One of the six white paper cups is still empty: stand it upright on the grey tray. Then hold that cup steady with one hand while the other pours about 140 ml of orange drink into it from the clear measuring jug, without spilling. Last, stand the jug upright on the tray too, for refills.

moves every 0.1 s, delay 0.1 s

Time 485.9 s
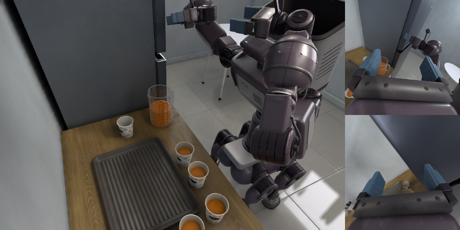C540 R491580504404508474478538590094e525597600 L549557441421506561560487579094e561608348

hold
L493503503499498499500
L481507508498494497500
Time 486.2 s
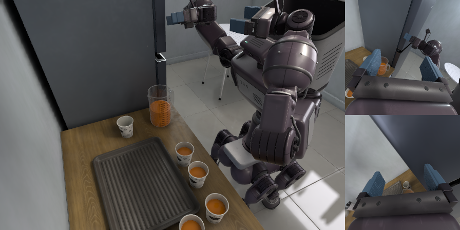C540 R491580504404508474478538590094e525597600 L549558441421507561560487579094e561608348

L468511514497490495500
L458516518496486493500
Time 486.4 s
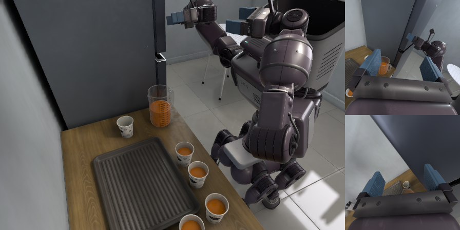C540 R491580504404508474478538590094e525597600 L544559443418510556555487583094e560606349

L455519519496483493500
L456520518497482493500
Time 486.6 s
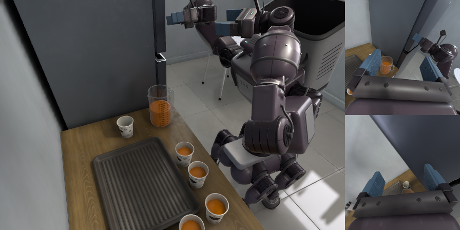C540 R491580504404508474478538590094e525597599 L535563447413516547545487588094e558603353

L459520515498481494500
L462522512498481494500
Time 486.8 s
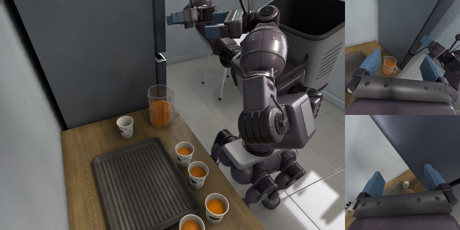C540 R491580504404508474479538590094e525597599 L526567450409521535533486593094e554600358

L463527508498481495500
L463534503499482495500
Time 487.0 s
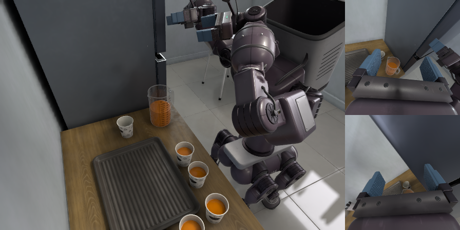C540 R491580504404508474479538590094e525597599 L518571452406525522519487597094e551598363

L465540495499483497500
L469544488499486498500e494517500
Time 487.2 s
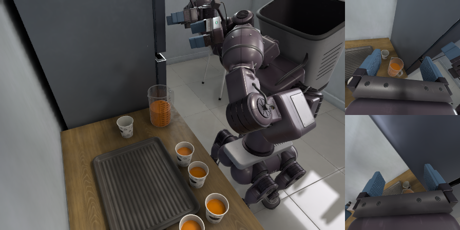C540 R491580504404508474479538590094e525597599 L510579452404528510506487599094e548598367

L473547483499489499500e503512489
L476547480499492500500e507514483
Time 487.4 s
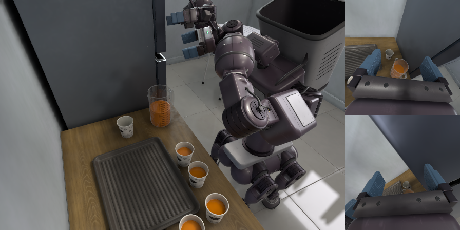C540 R491580504404508474478538590094e525597599 L504588449404529501497487599094e546601367

L478547479499495500500e506524482
L477548479499498500500e505532482
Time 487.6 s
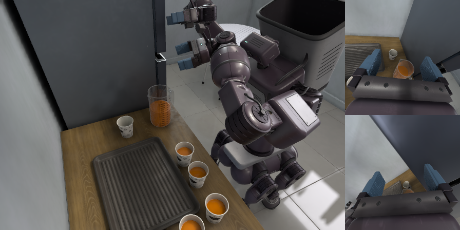C540 R491580504404508474478538590094e525597599 L499598445404528495492488599094e548604364

L477548480498501499500e508534480
L476548480498504499500e511534479
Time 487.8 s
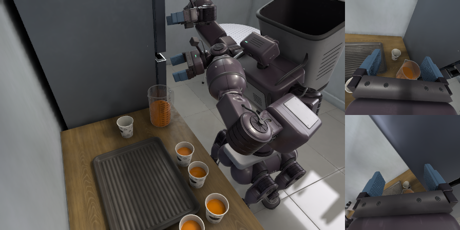C540 R491580504404508474478538590094e525597600 L494608441404529494491489599094e549610360

L476547482498507498500e514533478
L476548483498509498500e517533478
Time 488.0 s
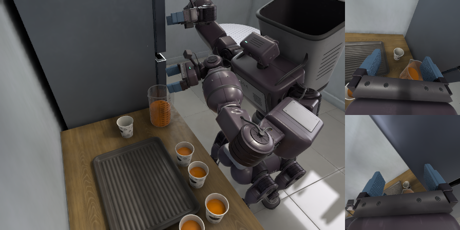C540 R491580504404508474478538590094e525597600 L489618437404530497494491599094e551617356

L474547485498512497500e519534480
L474547486498515497500e519535482
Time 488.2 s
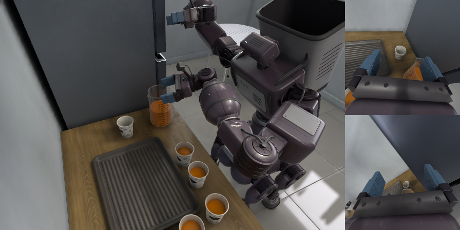C540 R491580504404508474478538590094e525597599 L484628433405531504501492600094e554624351

L474548488498517496500e518530484
L474548489497518496500e515521487
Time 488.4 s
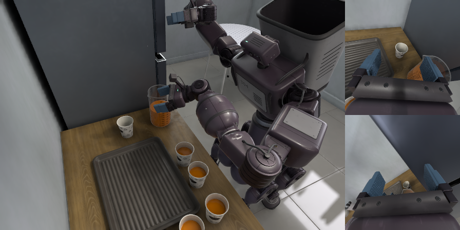C540 R491580504404508474478538590094e525597600 L479637431407534514512494599094e558631348

L474544491497519496500e511510492
L477540494497519496500e506502496
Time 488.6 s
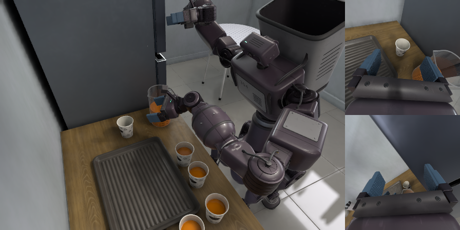C540 R491580504404508474478538590094e525597600 L473647428411537524525495597094e561636345

L477538496496519496500e499494500
L477539498496519496500e492486505
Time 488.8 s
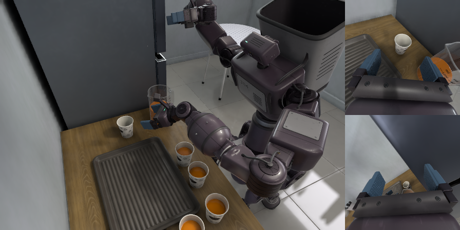C540 R491579504404507474478538590094e525597600 L469655427416541535537497593094e563637344

L477537500496517496500e487480510
L478532502497515497500e482475516
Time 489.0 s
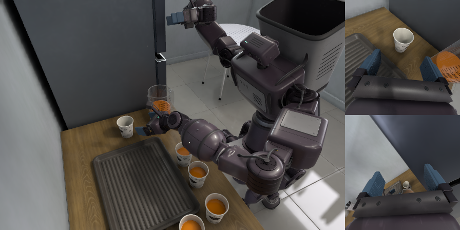C540 R491580504404508474478538590094e525597599 L464664427422544545549498587094e561635345

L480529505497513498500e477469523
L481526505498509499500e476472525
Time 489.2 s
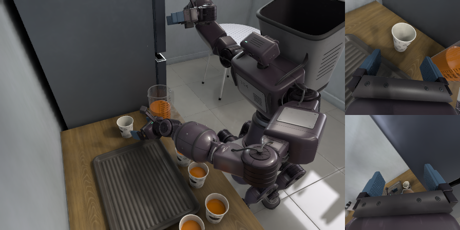C540 R491579504404507474478538590094e525597600 L459670427428547552558499582094e558630348

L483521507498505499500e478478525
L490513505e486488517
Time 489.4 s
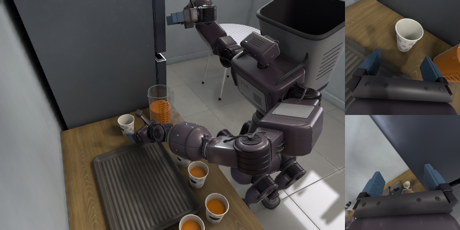C540 R491580504404508474479538590094e525597600 L456676428432548555562500578094e553624353

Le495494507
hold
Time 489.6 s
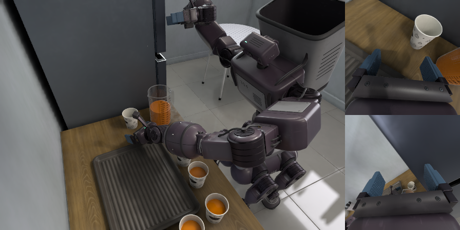C540 R491580504404508474478538590094e525597599 L454678429432549555563500578094e549621357

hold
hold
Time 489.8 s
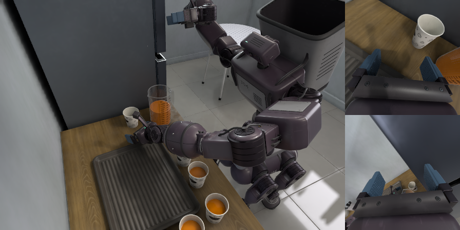C540 R491580504404508474478538590094e525597600 L454678429432549555563500578094e549621357

hold
L498491506502503502500
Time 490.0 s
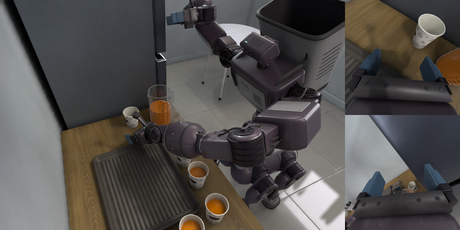C540 R491580504404508474478538590094e525597600 L454678429432549555563500578094e549621357

L494483513503506505500e489468520
L491479518504510506500e485459532
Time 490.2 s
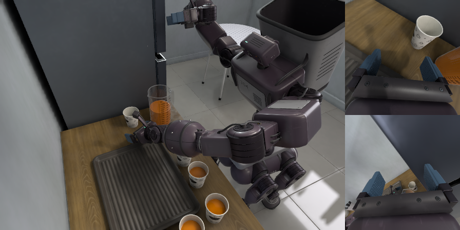C540 R491580503404508474478538590094e525597600 L453676431433546558565500576094e548618359

L494487518504513505500e484468535
L495493516504516504500
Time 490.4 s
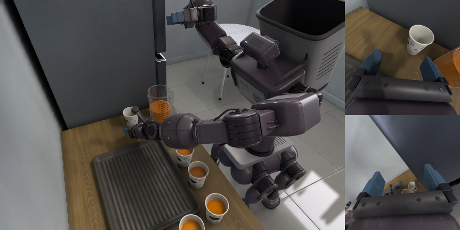C540 R491580504404508474478538590094e525597599 L451672434436542564571501571094e545610365

L498503515504516503500
L499509513503517502500
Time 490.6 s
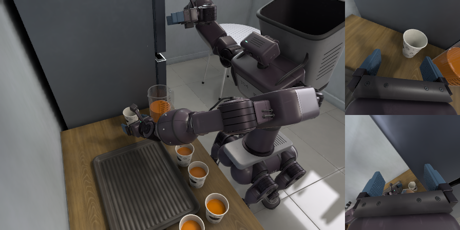C540 R491580504404508474478538590094e525597600 L451671438443538572579501562094e542605372

L500513510503516501500
L501511507502513501500
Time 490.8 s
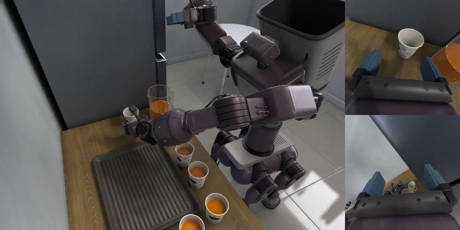C540 R491580504404508474479538590094e525597600 L451673440451536580585500552094e539606377

L502510505501509501500
hold
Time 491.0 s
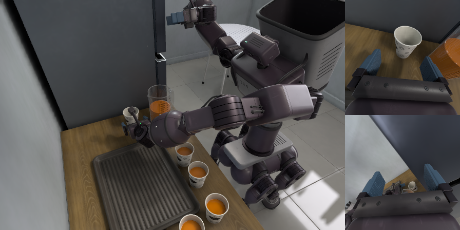C540 R491580504404508474478538590094e525597599 L451676441458535584590500544094e537609380

hold
hold
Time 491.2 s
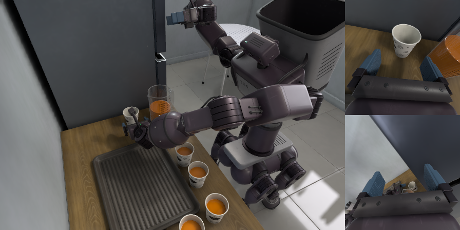C540 R491580504404508474478538590094e525597600 L451677442460535585591501542094e536610381

L500500500
L499501502
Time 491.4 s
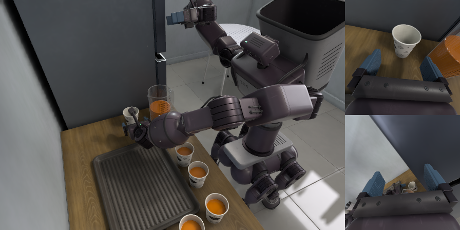C540 R491580504404508474478538590094e525597600 L451676442460535585591501542094e536610381

L496504509500500499500
L494507518
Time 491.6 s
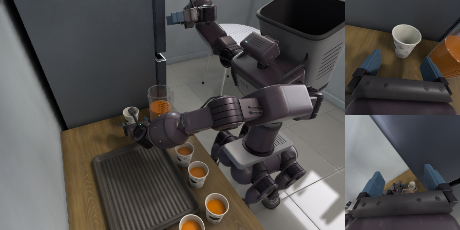C540 R491580504404508474478538590094e525597600 L451677442460535585590501543094e536610381

L491510526
L490511528
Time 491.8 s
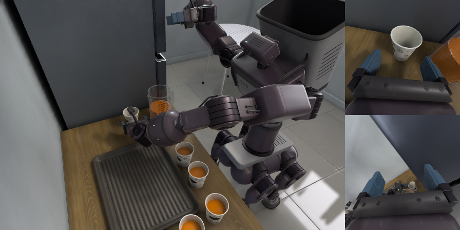C540 R491580504404508474478538590094e525597600 L449678447460535585591500542094e534612384

L491509526
L492505521
